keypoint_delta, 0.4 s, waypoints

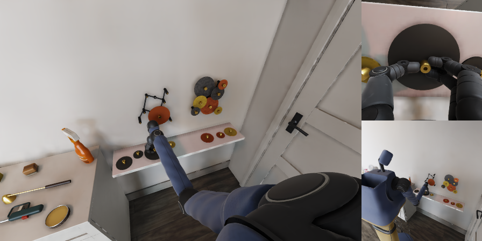R -204 875 723, -3 100 -1, -94 -4 -33, 12, tips 0 -14 157, 15 22 160, -15 19 159. Base. Head -30 38. Camera 885, 0 62 79, 100 0 0

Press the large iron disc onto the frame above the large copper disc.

R523421460454491551477489558t500506496i500492497m500493497 B500500500
